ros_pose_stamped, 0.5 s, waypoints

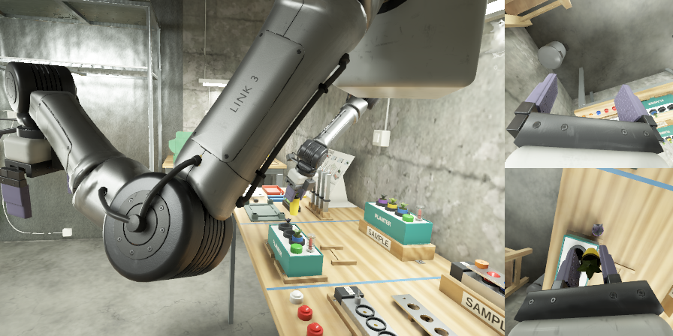R 287 -412 1064, 37 -21 -90, -49 -87 0, 33. L 495 294 1194, 8 -7 -99, 10 -99 7, 94. Base. Camera -4 612 1345, 40 -90 -18, -91 -41 4
right_pose: {position: {x: 0.2874, y: -0.4119, z: 1.0635}, orientation: {x: 0.944, y: -0.248, z: 0.211, w: 0.057}}
right_gripper: {position: 0.0334}
left_pose: {position: {x: 0.4952, y: 0.2938, z: 1.1942}, orientation: {x: 0.997, y: 0.051, z: 0.040, w: 0.035}}
left_gripper: {position: 0.0940}
base: {forward: 0.0000, left: 0.0000, turn_left: 0.000}

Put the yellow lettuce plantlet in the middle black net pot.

right_pose: {position: {x: 0.2674, y: -0.3242, z: 1.0470}, orientation: {x: 0.950, y: -0.222, z: 0.213, w: 0.052}}
right_gripper: {position: 0.0290}
left_pose: {position: {x: 0.4952, y: 0.2939, z: 1.1943}, orientation: {x: 0.997, y: 0.051, z: 0.040, w: 0.035}}
base: {forward: 0.0000, left: -0.0001, turn_left: 0.000}
